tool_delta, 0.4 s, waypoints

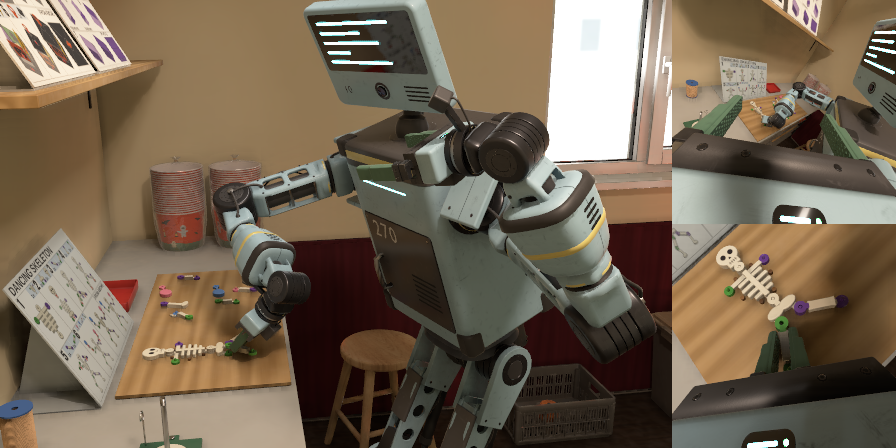R -231 667 1399, -59 75 29, 43 0 90, 15. L 79 174 1000, -70 16 70, 65 -27 71, 110. Base. Camera 1528, 0 27 96, 100 2 0

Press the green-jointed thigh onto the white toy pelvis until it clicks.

R495497509501500501485 L500500500
